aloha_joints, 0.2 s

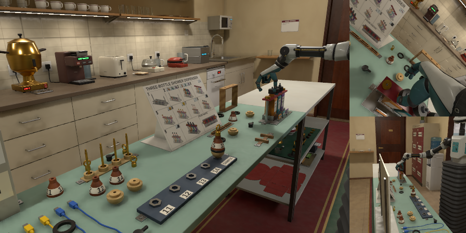R joints 13 55 69 59 -55 -11, 450 -628 174, 0 1 -100, 99 -15 -1, 57, tips 18 5 124, 24 77 125, 6 78 125, -10 40 66, -21 39 58. Torso joints 459. Base. Camera 347 835 459, 39 -87 -29, -92 -40 -3
[0.232, 0.961, 1.200, 1.035, -0.952, -0.186, 0.60, 0.018, 0.005, 0.124, 0.024, 0.077, 0.125, 0.006, 0.078, 0.125, -0.010, 0.040, 0.066, -0.021, 0.039, 0.058, 0.459, 0.000, 0.000, 0.000]

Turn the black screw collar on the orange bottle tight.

[0.381, 0.901, 1.055, 0.993, -0.986, -0.300, 0.42, 0.016, 0.023, 0.123, 0.024, 0.077, 0.125, 0.006, 0.078, 0.125, -0.010, 0.040, 0.066, -0.021, 0.039, 0.059, 0.459, 0.000, 0.000, 0.001]
